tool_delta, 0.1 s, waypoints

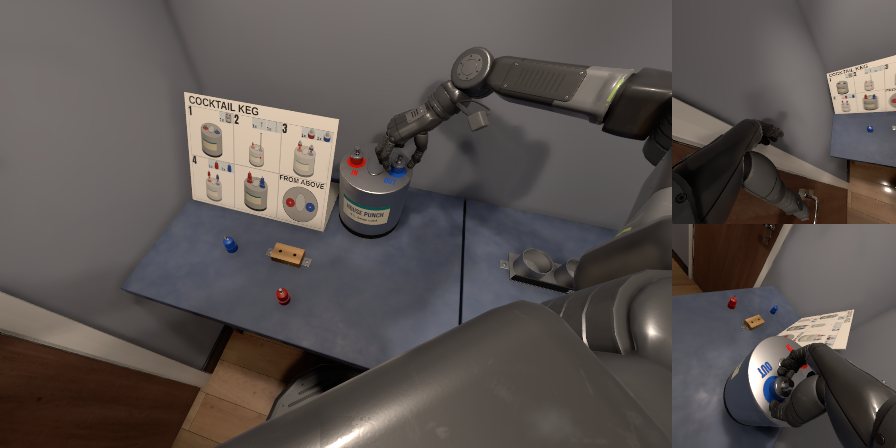R 146 447 490, 0 100 0, -100 0 -3, 38, tips 15 20 124, 24 73 125, 7 74 126, -10 40 66, -21 39 60. L -464 49 110, 0 100 0, 40 0 -92, 96, tips 15 12 123, 21 -106 124, 4 -106 125, -13 -107 122, -28 -104 102. Base. Head -23 54. Camera 661, 0 81 58, 100 0 0

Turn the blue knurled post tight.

R500502501500500418501t499500500i500499500r500500500l500500500 L499499500500501500500 B501500501
